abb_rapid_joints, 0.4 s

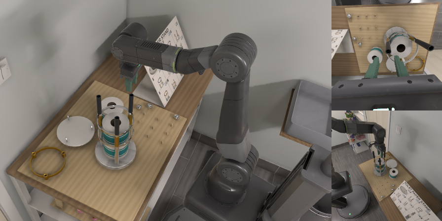R joints -5 25 79 0 76 -7, 540 -23 1151, 0 0 -100, -21 98 0, 36. Torso joints 515. Base. Camera 39 702 2066, 27 -58 -76, -83 -54 11
MoveAbsJ [-5.0,24.9,78.5,0.0,76.3,-7.2], vmax, fine, tool0;
g_MoveTo 36.2;
Set_torso [514.9];
Set_base [0.0,0.0,0.0];

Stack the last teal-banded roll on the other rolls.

MoveAbsJ [-1.4,32.3,72.7,0.0,74.7,-11.5], vmax, fine, tool0;
g_MoveTo 41.2;
Set_base [0.0,0.1,0.0];
